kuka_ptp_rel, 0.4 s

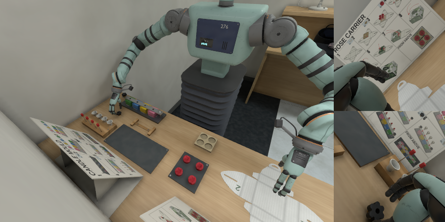R joints 4 63 -27 92 61 -39 24, 413 -430 840, 0 0 -100, 99 13 0, 44, tips 13 11 104, 17 68 105, 4 68 106. L joints 9 60 -8 108 68 -75 46, 450 400 982, 0 0 -100, -100 0 0, 81, tips 13 10 103, 18 -89 104, 3 -89 105. Torso joints 359. Base. Camera 813 236 1467, -60 -43 -67, -56 83 -3

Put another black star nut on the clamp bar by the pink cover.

R: PTP_REL {A1 0.79, A2 -2.54, A3 -1.45, A4 -3.74, A5 -1.00, A6 2.33, A7 -2.54}
